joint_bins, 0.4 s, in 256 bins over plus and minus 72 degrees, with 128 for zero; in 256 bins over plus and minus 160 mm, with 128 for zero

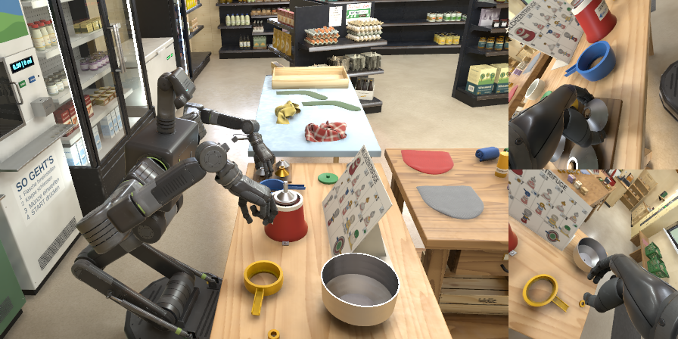R joints 146 77 -105 110 -85 80 -156, 457 -360 302, 0 0 -100, 99 17 0, 26, tips 15 26 124, 24 67 126, 6 67 125, -10 40 66, -21 39 60. L joints 120 115 -121 126 97 -52 -36, 314 390 24, 1 0 -100, -74 67 -1, 53, tips 15 -13 124, 23 -82 125, 6 -79 124, -10 -40 63, -21 -40 57. Torso joints 174. Base. Camera 664 -1227 922, -21 86 -47, 98 21 -4

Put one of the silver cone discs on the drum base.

128 128 128 128 128 128 128 69 128 128 128 128 128 128 128 128 128 128 128 128 128 128 128 128 128 128 128 128 128 128 80 127 126 128 128 132 127 128 132 128 128 128 126 128 128 126 128 128 128 128
